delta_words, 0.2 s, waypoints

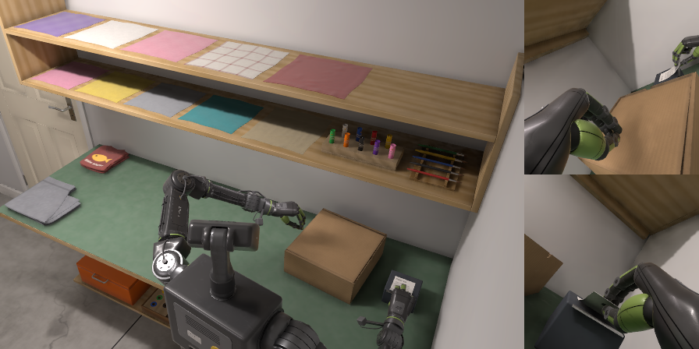R 501 1282 1066, 40 51 76, 23 -86 46, 0, tips 15 43 123, 24 54 125, 7 54 125, -10 43 56, -22 42 51. L 151 1175 1303, 53 85 0, -85 53 -3, 0, tips 13 -42 123, 21 -50 125, 5 -50 125, -12 -51 122, -28 -53 109. Base. Camera 1384, 0 58 82, 100 0 0

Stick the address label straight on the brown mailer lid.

R up 1t501509497i498494498m499495497r500500500l501499501 L right 0t500498499i500502499m500501499r500499500l500499500 B500500500
